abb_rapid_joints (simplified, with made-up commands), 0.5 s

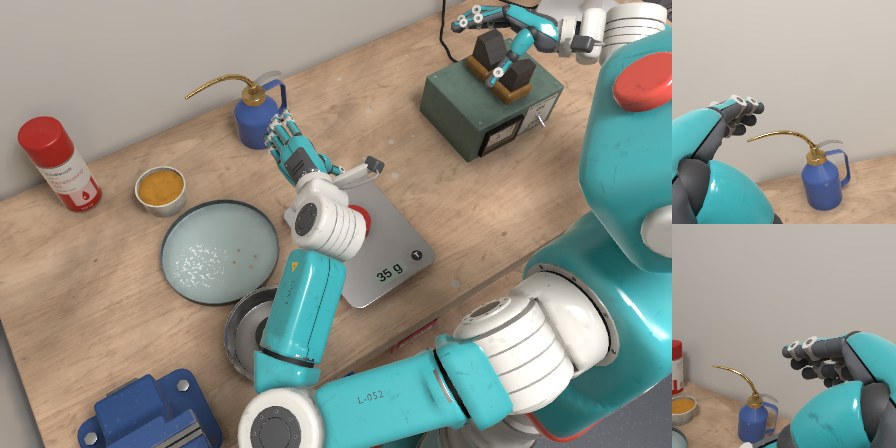R joints 65 47 -31 137 -122 68 -94, 324 -36 1250, 22 79 -57, 94 -1 35, 63, tips 10 -8 81, 14 69 82, 3 70 83, -8 70 80, -19 69 68. L joints 26 65 -19 133 34 -48 86, 376 146 1142, 48 -61 -64, -88 -30 -37, 63, tips 10 25 70, 14 -88 70, 3 -88 71, -8 -88 68, -21 -83 54. Torso joints 461. Camera -7 374 1702, 42 -29 -86, -53 -85 2
T_ROB_R: MoveAbsJ [65.2,47.4,-30.5,136.9,-121.8,68.4,-93.5], v10, fine, tool0;
T_ROB_R: g_MoveTo 63.4;
T_ROB_R: Set_thumb [9.8,-7.6,81.3];
T_ROB_R: Set_index [13.9,69.4,82.1];
T_ROB_R: Set_middle [2.6,69.8,82.7];
T_ROB_R: Set_ring [-8.3,70.1,80.3];
T_ROB_R: Set_little [-18.6,68.6,67.6];
T_ROB_L: MoveAbsJ [26.0,64.8,-19.0,132.9,34.5,-47.7,85.8], v10, fine, tool0;
T_ROB_L: g_MoveTo 63.4;
T_ROB_L: Set_thumb [10.0,24.8,69.7];
T_ROB_L: Set_index [14.2,-87.7,70.0];
T_ROB_L: Set_middle [2.5,-87.8,70.6];
T_ROB_L: Set_ring [-8.4,-88.3,68.1];
T_ROB_L: Set_little [-20.5,-83.2,53.8];
Set_torso [461.3];

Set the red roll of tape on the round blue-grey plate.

T_ROB_R: MoveAbsJ [65.2,47.4,-30.5,136.8,-121.9,68.3,-93.6], v10, fine, tool0;
T_ROB_L: MoveAbsJ [-0.5,34.9,-13.1,128.9,6.8,-41.2,83.3], v300, fine, tool0;
T_ROB_L: Set_thumb [10.0,25.1,69.5];
T_ROB_L: Set_index [14.4,-87.7,69.5];
T_ROB_L: Set_middle [2.6,-87.1,71.2];
T_ROB_L: Set_ring [-8.3,-87.7,68.8];
T_ROB_L: Set_little [-20.1,-83.2,53.7];
